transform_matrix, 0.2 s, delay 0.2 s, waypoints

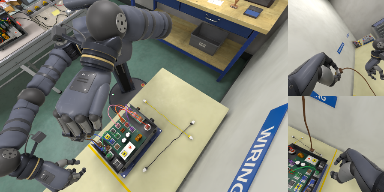R 695 -224 308, -14 24 -96, 86 51 0, 11, tips 15 28 124, 15 65 126, 7 44 74, -10 41 66, -21 39 60. L 666 -63 587, 42 -28 -87, -72 48 -50, 4, tips 15 -33 123, 16 -59 124, 7 -45 63, -10 -42 56, -22 -42 51. Base. Camera 762 62 862, -44 6 -90, 30 95 -8
right matrix: -0.495 0.857 -0.142 0.695 0.824 0.515 0.237 -0.224 0.277 0.001 -0.961 0.308; gripper: 0.011; thumb: 0.015 0.028 0.124; index: 0.015 0.065 0.126; middle: 0.007 0.044 0.074; ring: -0.010 0.041 0.066; little: -0.021 0.039 0.060
left matrix: -0.556 -0.720 0.415 0.666 -0.831 0.481 -0.279 -0.063 0.001 -0.500 -0.866 0.587; gripper: 0.004; thumb: 0.015 -0.033 0.123; index: 0.016 -0.059 0.124; middle: 0.007 -0.045 0.063; ring: -0.010 -0.042 0.056; little: -0.022 -0.042 0.051
base: 0.000 0.000 0.000

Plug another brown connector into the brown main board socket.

right matrix: -0.497 0.857 -0.139 0.694 0.823 0.516 0.236 -0.224 0.274 0.002 -0.962 0.308; index: 0.015 0.065 0.125
left matrix: -0.556 -0.720 0.416 0.665 -0.831 0.480 -0.280 -0.067 0.002 -0.502 -0.865 0.588; gripper: 0.000; thumb: 0.016 -0.042 0.121; index: 0.017 -0.051 0.121; ring: -0.011 -0.042 0.056
